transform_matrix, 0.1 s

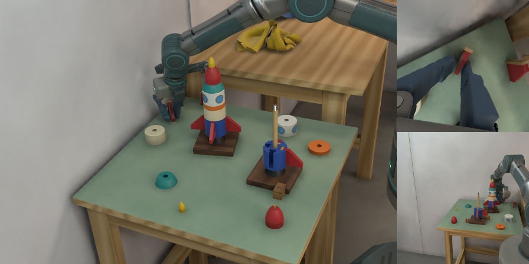R 796 93 19, 23 -25 -94, -74 -68 1, 18. Base. Camera 151 1320 823, 36 -77 -54, -92 -38 -7
matrix: 0.638 -0.736 0.226 0.796 -0.691 -0.677 -0.255 0.093 0.340 0.006 -0.940 0.019; gripper: 0.018
base: 0.000 0.000 0.000

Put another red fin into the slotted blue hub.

matrix: 0.638 -0.736 0.227 0.797 -0.691 -0.677 -0.254 0.093 0.341 0.006 -0.940 0.018; gripper: 0.000
